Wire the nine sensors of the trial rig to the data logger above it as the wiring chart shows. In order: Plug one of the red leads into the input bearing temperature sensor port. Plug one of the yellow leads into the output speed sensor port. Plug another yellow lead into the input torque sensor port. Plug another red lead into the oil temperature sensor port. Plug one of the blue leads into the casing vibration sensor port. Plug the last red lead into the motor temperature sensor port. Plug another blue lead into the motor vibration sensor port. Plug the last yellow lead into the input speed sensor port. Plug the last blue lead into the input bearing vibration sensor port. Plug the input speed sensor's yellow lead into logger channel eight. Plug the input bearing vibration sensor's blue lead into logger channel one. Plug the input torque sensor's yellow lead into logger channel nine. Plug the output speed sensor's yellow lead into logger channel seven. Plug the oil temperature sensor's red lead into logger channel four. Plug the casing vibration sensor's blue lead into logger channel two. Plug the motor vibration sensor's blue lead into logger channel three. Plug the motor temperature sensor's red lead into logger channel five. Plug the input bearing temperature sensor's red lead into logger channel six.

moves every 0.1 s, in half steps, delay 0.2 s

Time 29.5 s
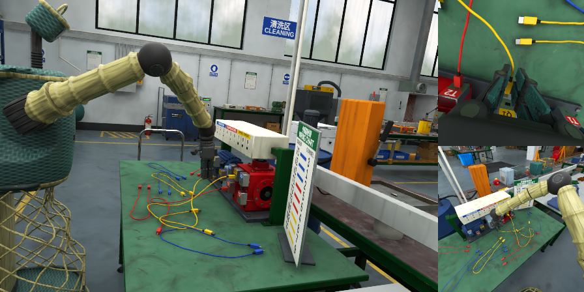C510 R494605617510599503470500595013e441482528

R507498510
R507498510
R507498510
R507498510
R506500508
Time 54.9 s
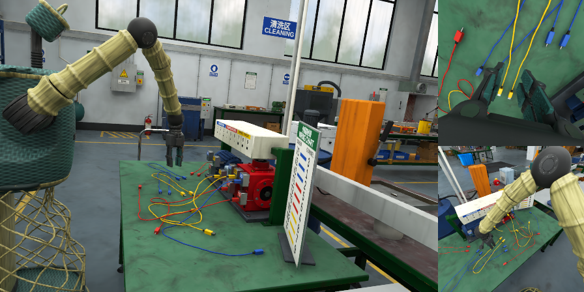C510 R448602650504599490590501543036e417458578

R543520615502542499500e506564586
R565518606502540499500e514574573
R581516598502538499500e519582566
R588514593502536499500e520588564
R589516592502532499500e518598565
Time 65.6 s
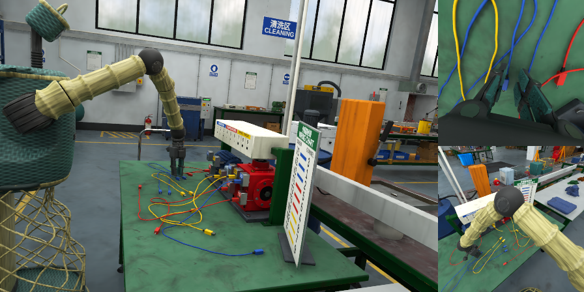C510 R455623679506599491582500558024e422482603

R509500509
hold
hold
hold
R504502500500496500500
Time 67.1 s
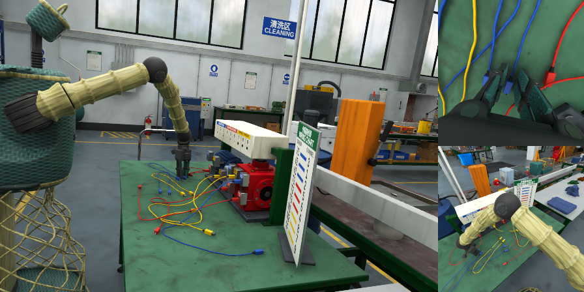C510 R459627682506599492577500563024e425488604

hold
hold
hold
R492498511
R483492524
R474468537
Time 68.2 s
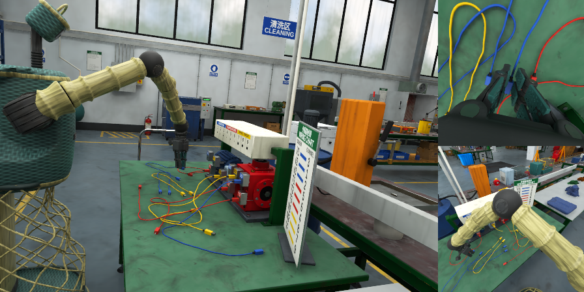C510 R456609687508599494565499576013e422479600

R541452451500410500500e543494401
R546456453500410500500e543504401
R556464459500420500500e544520412
R561478470500434500500e540532432
R552496488500458500500
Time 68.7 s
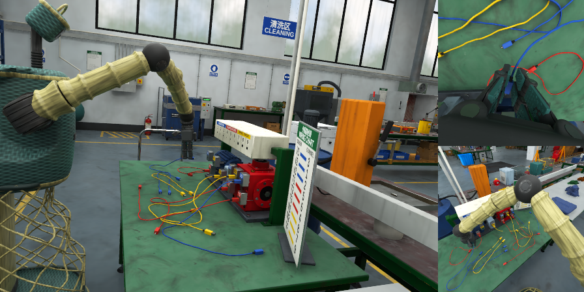C510 R470594674510599502484499599013e433478574

R537504502500480500500
R516504506
hold
R500500500499500498500
hold
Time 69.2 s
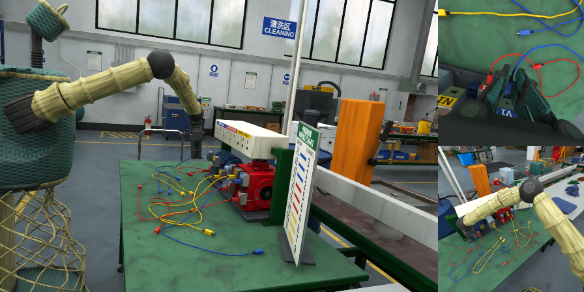C510 R476595674509599504470499595013e438483570

hold
hold
R500500500
R503500505
R504500509
R508500507
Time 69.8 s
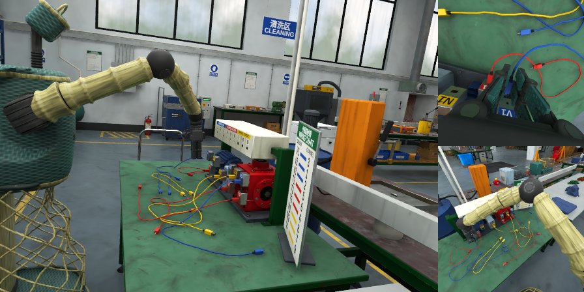C510 R477595674510599503470500595013e438483571

R508500507
R508500507
R507500510
R509498509
R508498507
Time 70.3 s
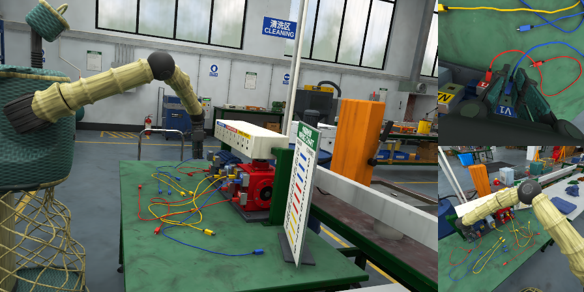C510 R479595676510599503470500595013e438485573

R508498507
R508500507
R510500506
R511500504
R511500504e506512499
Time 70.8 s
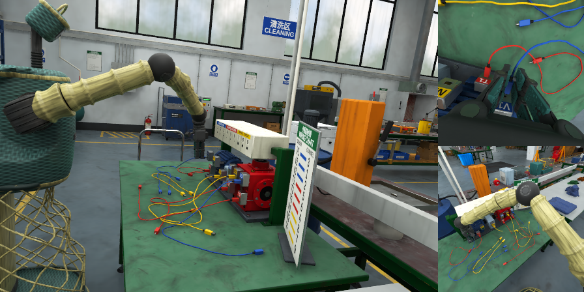C510 R481595678510599503470500595013e438486575

R511500504
R512500503
R513500505
R515500504
R513502505
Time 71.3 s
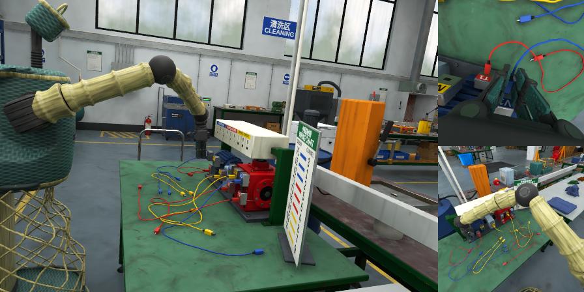C510 R483595679509600503470500596013e439489575

hold
hold
R500500500
R497500499500500500500
R496500500
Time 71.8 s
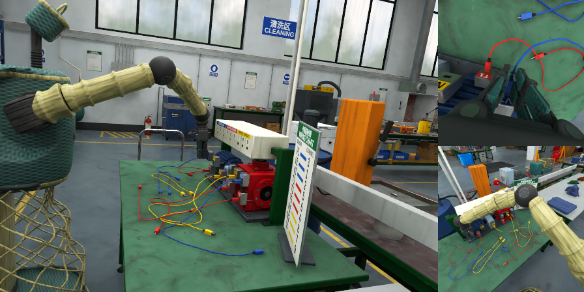C510 R484595679510599503470500595013e439489575

hold
hold
R500498500500500500500
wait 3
R498500501500500500523
hold
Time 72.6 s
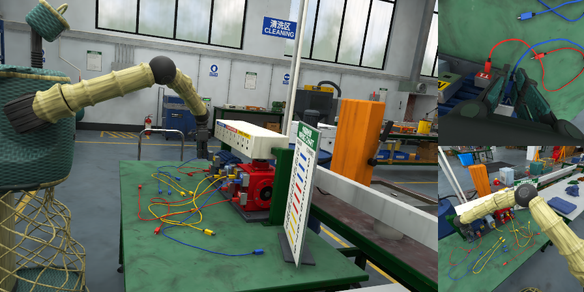C510 R484595679510599503470500596013e439488576

hold
hold
R497494499
R488486497
R474476488500506500500
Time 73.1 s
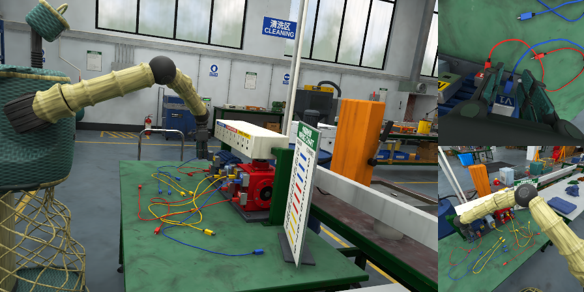C510 R484594679510599503470500596036e439488576

R460470464500518500500
R457476434500534500500e480440454
R461502406498552501500e481442447
R468530389499566503500e479448452
R472544384499576503500e477452462
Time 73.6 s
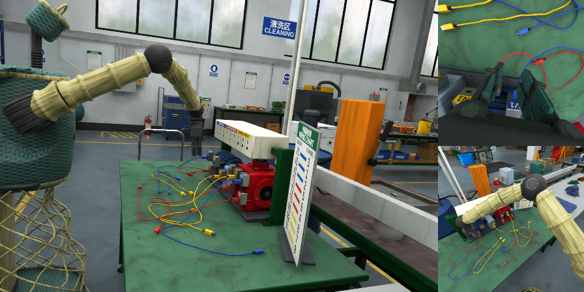C510 R474591663510599500501500600036e434475567

R472548384498582501500e476458474
R475548385498584501500e476460483
R477550384498582501500e479466488
R476552387498578501500e482472491
R477558398498568501500e488486499
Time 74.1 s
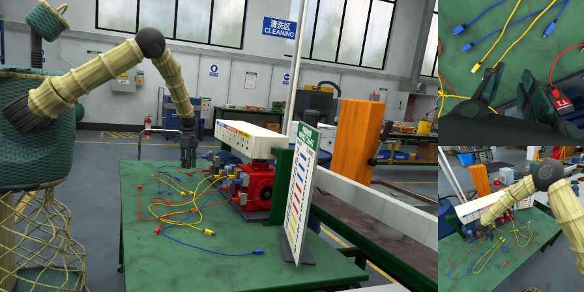C510 R468603634508599494564499577036e428463559

R482564422498552501500e499502512
R489564450498536501500e508516521
R496550478498518501500e511520522
R497532495498506501500e509516518
Re503508512
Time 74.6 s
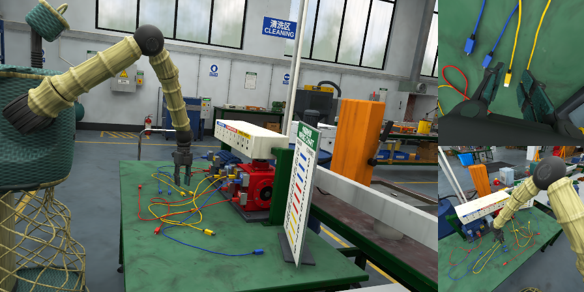C510 R465619616504600491590500543036e428464562

hold
R500500500
hold
hold
R498504501502492499500
R497510499502484499500
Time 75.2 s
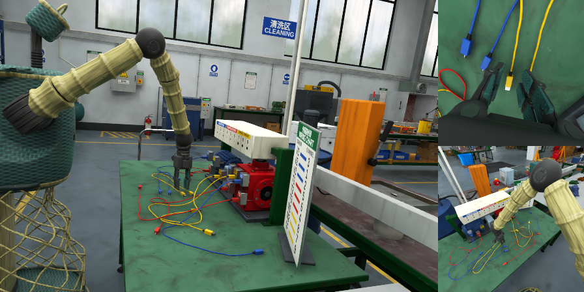C510 R465621616504599490591501542036e428465563

R496518497502486499500
R499522498501490502500
R500520500e513516498
R500514500e508512503
R498508501e504506503
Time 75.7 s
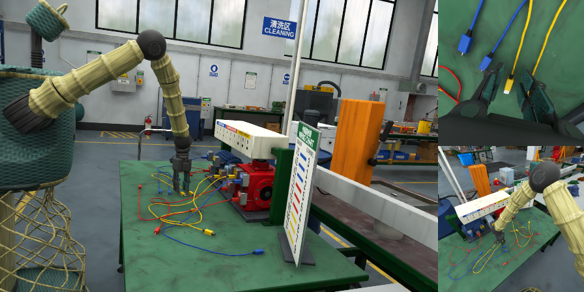C510 R464625616504600492586501551036e430468563

Re501502502
hold
R500500500499500498464
hold
hold
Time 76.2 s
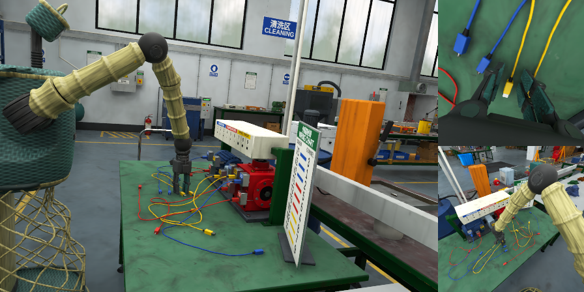C510 R464626616504600492586500551035e431468564

hold
hold
hold
R500488500
R501472502500496500500
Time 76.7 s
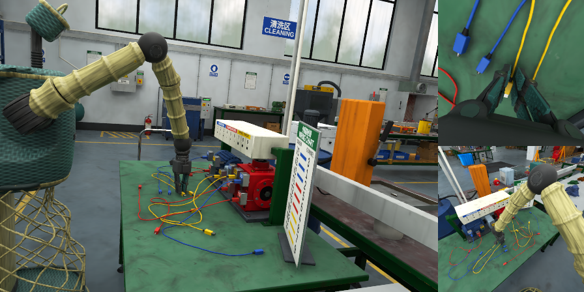C510 R464626616505600491586500551013e430468564

R504446509500480500500e492478457
R509426518500458500500
R518420533500438500500
R524428549500426500500e509502449
R528438558500420500500e518516455
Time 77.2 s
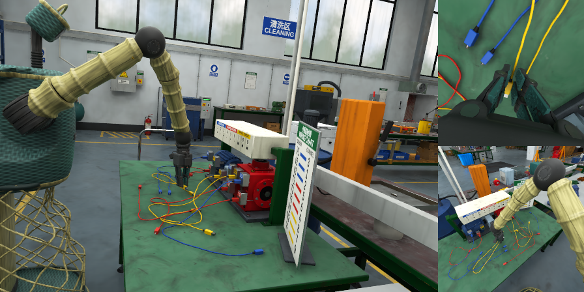C510 R466614618507600493573500569013e428463554

R533446559500418500500e521526465
R535452563500418500500e524534473
R541456565502420499500e528540480
R550466560502430499500e530544492
R554480552502444499500e530546501
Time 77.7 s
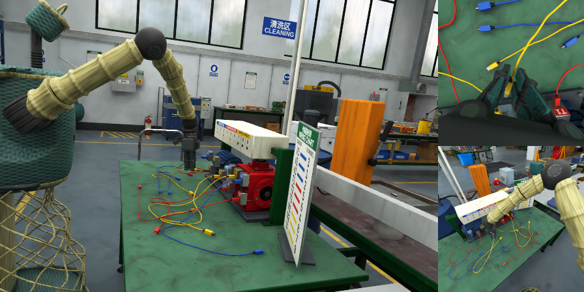C510 R475596637510600500498500600013e434470545

R546494535502466499500e521538507
R531504518501486497500e512524507
R514504506
hold
R500500500500500500500
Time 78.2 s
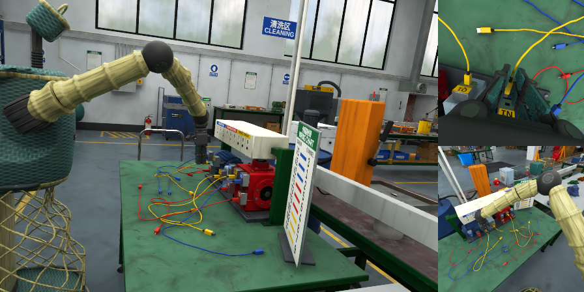C510 R485594645510599503470500595013e439479546

hold
hold
hold
R502500504
R505502506
R506502508
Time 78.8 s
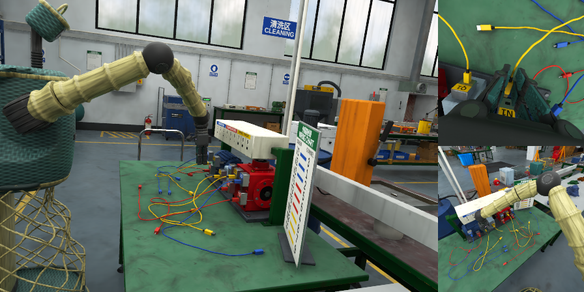C510 R485595645510599503470500595013e439479547

R507502510
R507500510
R506500508
R506500508
R506502508
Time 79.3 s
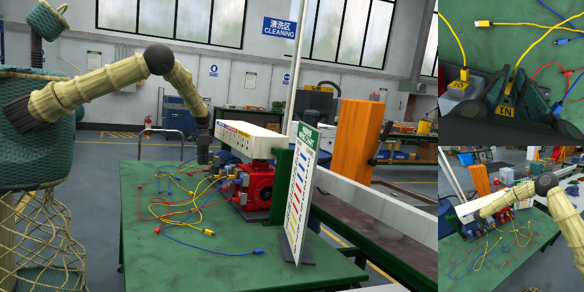C510 R487595647510599503470500595013e440480549

R507502510
R509502509
R508500507
R509500505
R513500505
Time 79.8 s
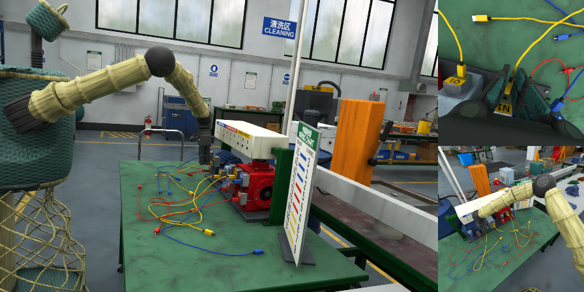C510 R489596649510599503470500595013e441482551

R519500506
R521500507
R503502501500500500500
R501502502501500497500
hold
